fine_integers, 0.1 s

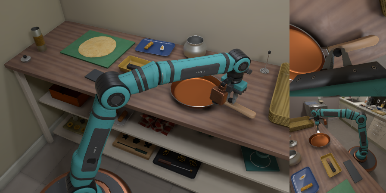R 792 -310 76, 0 0 -100, 4 -100 0, 24. Camera -132 -831 1034, 45 58 -67, 75 -66 -7
79226,-31038,7590,31377,553,36,2382

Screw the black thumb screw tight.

79210,-31062,7526,31257,-2867,12,3382
